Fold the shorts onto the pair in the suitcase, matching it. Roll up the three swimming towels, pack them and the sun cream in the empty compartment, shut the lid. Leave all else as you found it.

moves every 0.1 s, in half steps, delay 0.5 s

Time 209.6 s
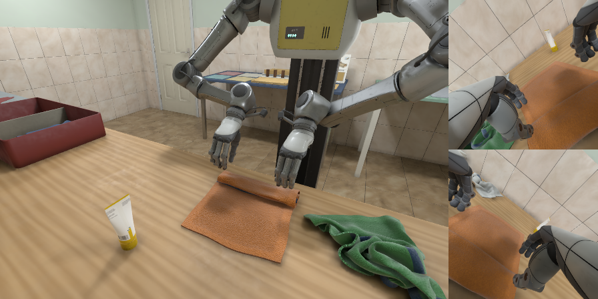C527 R502595416493599488449486415045t514520634i525581635m507582635r489582631e461540510 L544595391493599488551514585045t514479634i525418635m506419635r488418631e614505364

R508504512t500501500i500499500m500499500r500496500 L508504512i500504500m500504500r500504500
R510508516498498501500t501509498i500496499m500498499 L510506516t500498500i500501500m500501500
R512510517t500501500i500499500m500499500r500500501 L514510521t501489498i500505499m500503499
R513512519t500504500i500497500m500498500r500499500 L514512523498498501500t500499500i500502500m500501500
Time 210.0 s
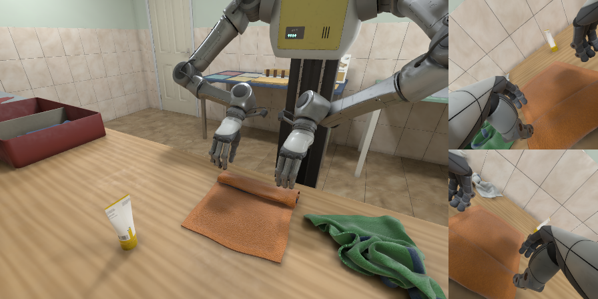C527 R502595416493599488449486415042t514522634i525580635m507581635r489581631e461540510 L544595391493599488551514585043t514478634i525419635m506420635r488419631e614505364

R511514519t500510498i499494499m500496499 L512514521t500495499i500503500m500502500e494518508
R511516519t500499500i499500500m499500500r500499500 L513514519t499505501i500499501m500499501e494514508
R510516518498498501500t499495501i500502501m500500501 L512514517e499516509
R509516514i501504501m500501501 L510516516e501520510
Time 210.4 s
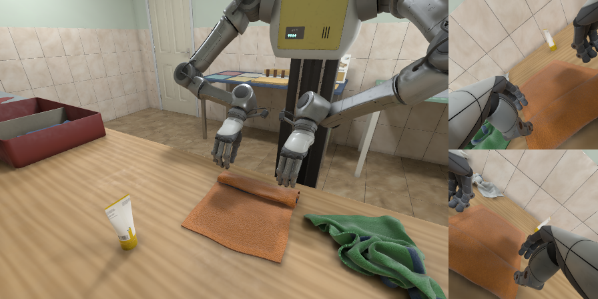C527 R504597418493599488450486415031t515528633i525576635m507577635r489577631e462541512 L546597393493599488551514585034t515474634i524423635m506424635r489424631e615507365

R508516512 L510518516499498503500e506524511
R508518512 L508516512t500501500e513528512
R508518510 L508518510e517528513
R505516507499498503500 L505518507e515526514
